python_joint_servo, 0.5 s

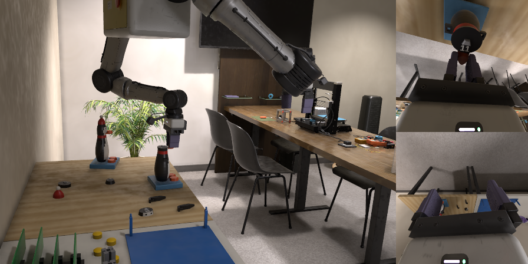R joints 46 20 -56 87 48 -100 51, 536 -103 1135, 0 0 -100, 0 -100 0, 94. L joints -12 35 -48 120 15 -87 51, 179 173 963, -4 0 -100, 8 100 0, 20. Torso joints 652. Base. Camera -377 -1110 1323, 45 87 -22, 89 -45 4
right.servo_j([0.809, 0.354, -0.983, 1.522, 0.841, -1.741, 0.885])
right.gripper.move(0.094)
left.servo_j([-0.207, 0.616, -0.841, 2.097, 0.255, -1.514, 0.882])
left.gripper.move(0.020)
torso.move(0.652)
base.move(0.000, 0.000, 0.000)

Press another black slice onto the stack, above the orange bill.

left.servo_j([-0.210, 0.619, -0.840, 2.102, 0.253, -1.511, 0.883])
left.gripper.move(0.035)
